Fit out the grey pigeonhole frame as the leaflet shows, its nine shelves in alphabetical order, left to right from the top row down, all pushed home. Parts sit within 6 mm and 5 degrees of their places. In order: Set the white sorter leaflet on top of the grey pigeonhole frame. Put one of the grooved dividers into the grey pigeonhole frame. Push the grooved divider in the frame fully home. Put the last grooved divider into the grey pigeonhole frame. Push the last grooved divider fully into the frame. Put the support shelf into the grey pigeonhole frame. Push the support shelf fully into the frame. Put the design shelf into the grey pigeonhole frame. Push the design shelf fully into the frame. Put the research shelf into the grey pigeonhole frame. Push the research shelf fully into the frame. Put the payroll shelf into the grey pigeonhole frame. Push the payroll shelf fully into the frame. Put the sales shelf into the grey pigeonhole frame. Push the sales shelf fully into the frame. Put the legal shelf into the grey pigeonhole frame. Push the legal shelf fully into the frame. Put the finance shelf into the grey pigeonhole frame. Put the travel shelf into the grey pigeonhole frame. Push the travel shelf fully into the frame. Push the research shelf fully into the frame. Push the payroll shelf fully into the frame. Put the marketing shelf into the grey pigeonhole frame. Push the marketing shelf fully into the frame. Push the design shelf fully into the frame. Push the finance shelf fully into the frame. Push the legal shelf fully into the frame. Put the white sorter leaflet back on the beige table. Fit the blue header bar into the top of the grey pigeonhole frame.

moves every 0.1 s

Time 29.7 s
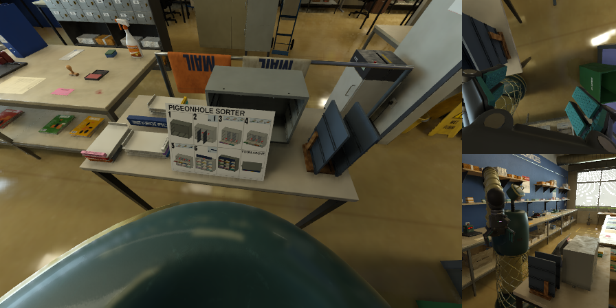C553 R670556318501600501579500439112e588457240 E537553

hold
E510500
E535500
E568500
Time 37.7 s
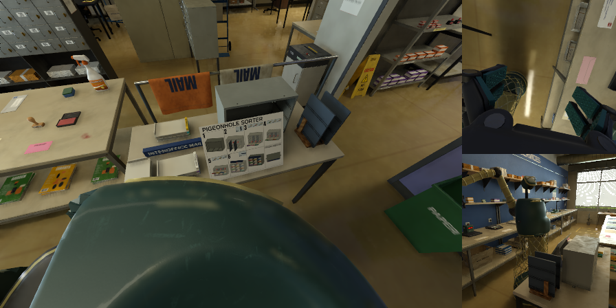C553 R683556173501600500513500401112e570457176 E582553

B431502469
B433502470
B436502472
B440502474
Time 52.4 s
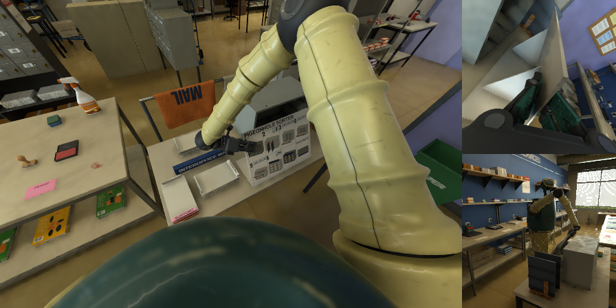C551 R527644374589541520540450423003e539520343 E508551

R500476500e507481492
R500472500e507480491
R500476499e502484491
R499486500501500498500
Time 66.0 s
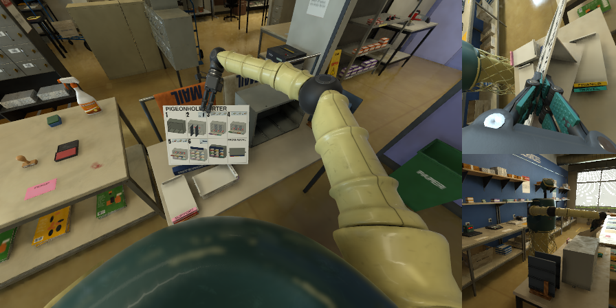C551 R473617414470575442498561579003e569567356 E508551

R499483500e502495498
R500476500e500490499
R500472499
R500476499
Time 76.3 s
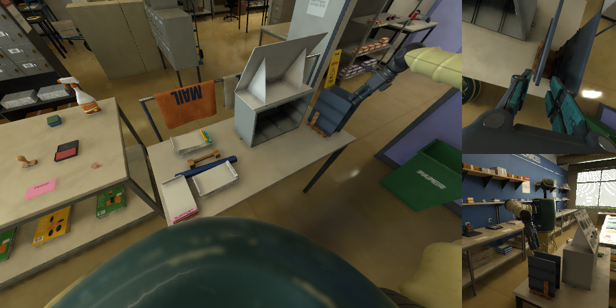C551 R669617434485595527588500548036e662549300 E508551

R499501500
hold
hold
hold
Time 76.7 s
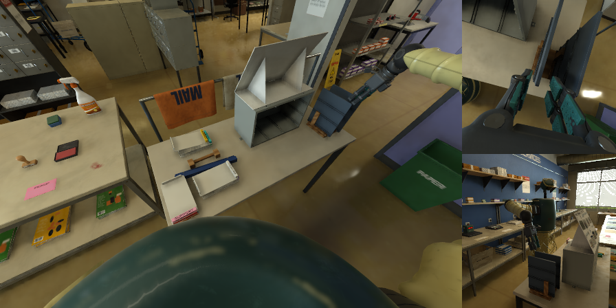C551 R669617434485595527588500547036e662550300 E508551

hold
hold
R498498500
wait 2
R498499499
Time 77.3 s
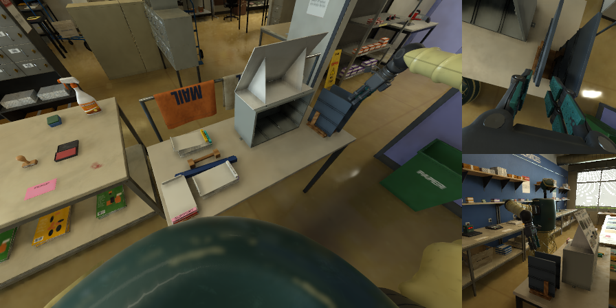C551 R668617434485595527588500547036e662549300 E508551

hold
hold
R497508502
R495517505501500499494
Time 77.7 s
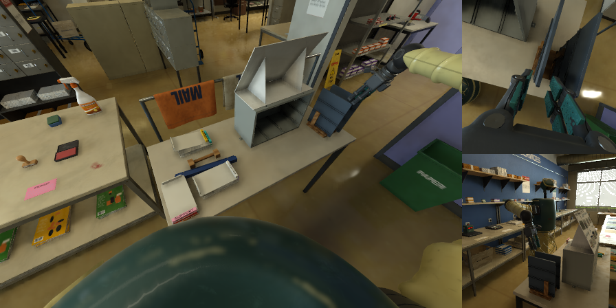C551 R668618435485595527588500547036e662550300 E508551

R495520506
R496518505500500500500
R496517504
R496516504
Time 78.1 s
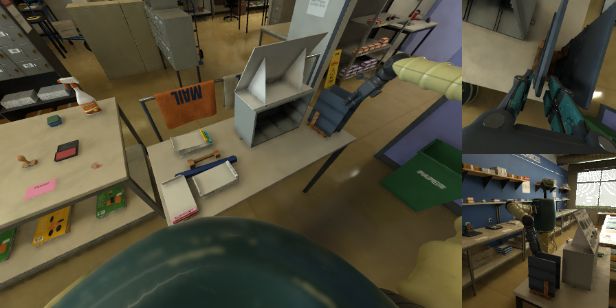C551 R666627437485595528588500547030e660553303 E508551

R496515505e498510504
R497514505
R498509502
hold
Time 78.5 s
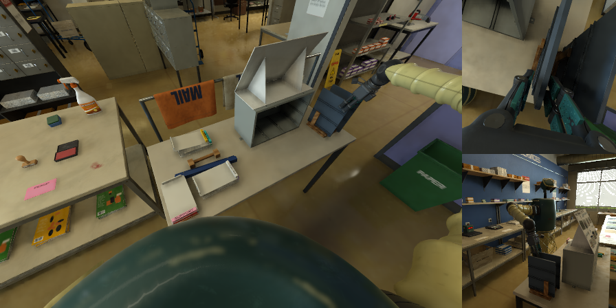C551 R665633439485595528588500547030e659556305 E508551

hold
R499498499500500500470
hold
hold
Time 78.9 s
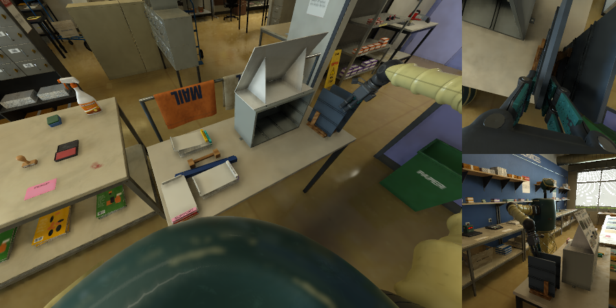C551 R666633439485595528588500547009e660556305 E508551

R499500500
hold
hold
R499487500
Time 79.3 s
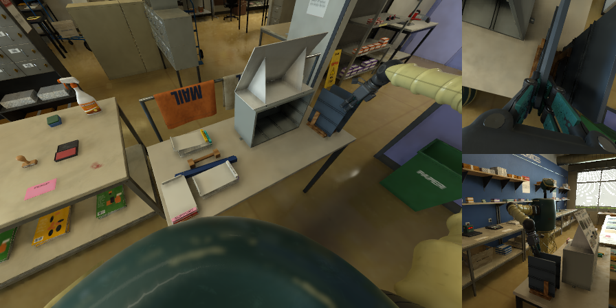C551 R666632439485595528588500547008e659556305 E508551

R499474500
R498460500
R498454499e500484495
R498451499e500484495
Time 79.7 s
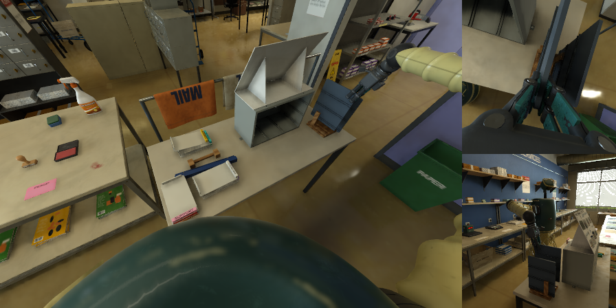C551 R665618439486595527588500547008e659550304 E508551

R499455499e499484496
R498460499
R496467496
R489480486
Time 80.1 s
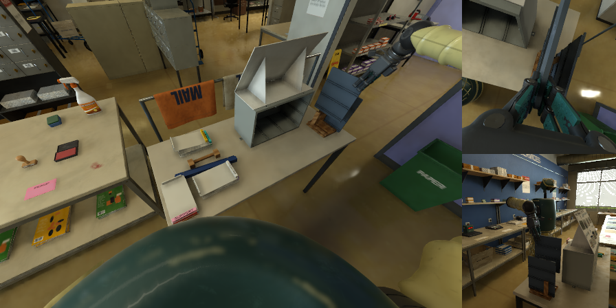C552 R664600437486595527588500547008e658543302 E508551

R482493476
R475504467e522497466
R470511464
R467516463
